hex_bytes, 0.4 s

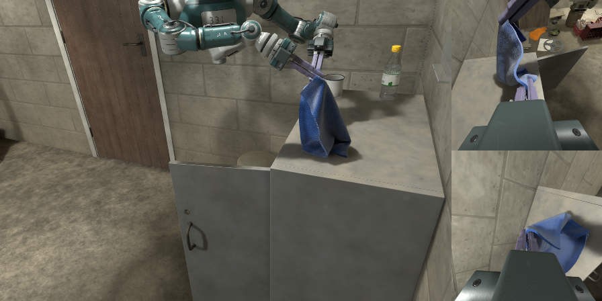R 244 291 913, 81 52 -28, -54 84 1, 3. L 270 343 1066, -31 65 -69, -91 0 42, 3. Camera 1435, -3 49 87, 100 7 0

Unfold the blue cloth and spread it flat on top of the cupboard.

76C8E08928357F280FFFF6F07A76D789874D77DFFF
